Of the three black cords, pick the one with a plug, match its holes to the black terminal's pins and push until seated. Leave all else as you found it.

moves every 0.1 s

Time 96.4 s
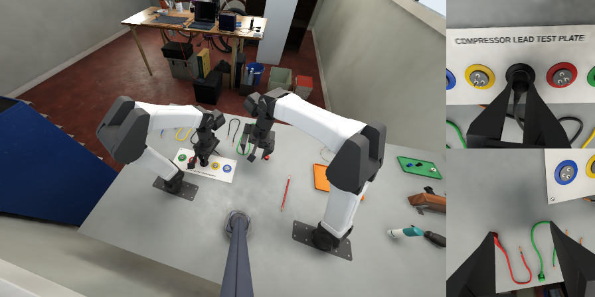C555 R537631331499600497405500532075 L480651335503600501413502549021

L501506500501500501500
L501499500500500500500
L502493499500500499500
L502492499
hold
hold
L502496500501500500500
L502500500501500500525
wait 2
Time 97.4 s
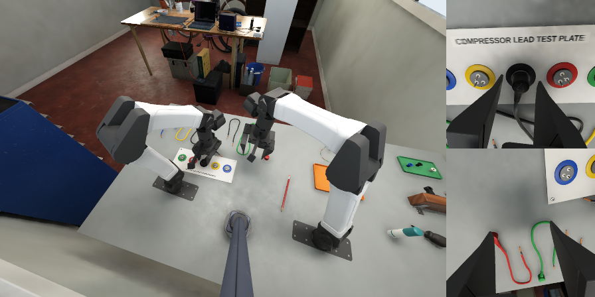C555 R537631331499600497405500532075 L481651335504600502413503550046

L501500500
L501498500
L501489499
L502476499500500499500
L502458498
L504442497
L502440495501499499500
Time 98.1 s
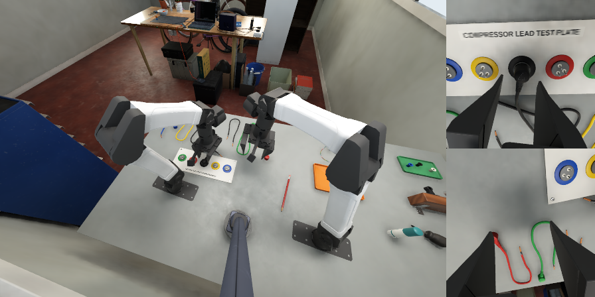C555 R537631331499600497405500532075 L481646336504600502413503550046

L497448490
L492465487
hold
hold
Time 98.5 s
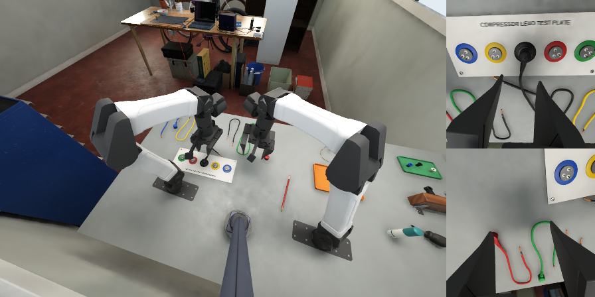C555 R537631331499600497405500532075 L482632336506600503413504550046

hold
hold
hold
hold
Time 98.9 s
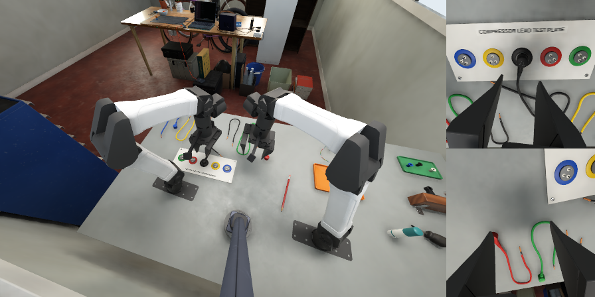C555 R537631331499600497405500532075 L481632334504600501413503549046

hold
hold
hold
hold
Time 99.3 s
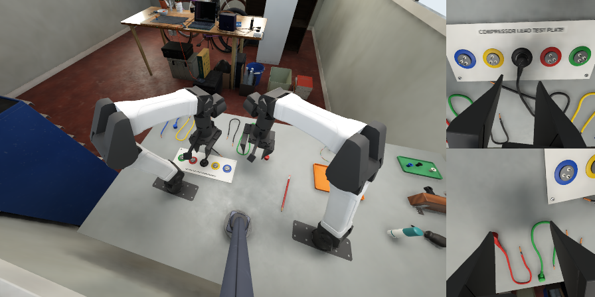C555 R537631331499600497405500532075 L481632334504600501413503549046

hold
hold
hold
hold
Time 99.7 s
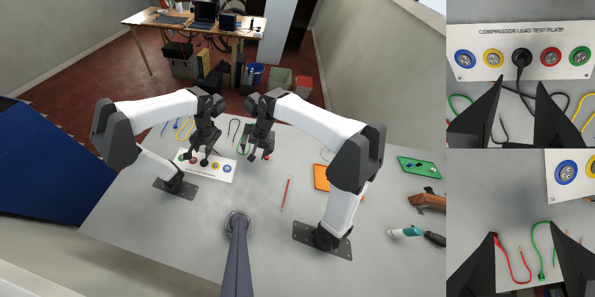C555 R537631331499600497405500532075 L481632334504600501413503549046

done
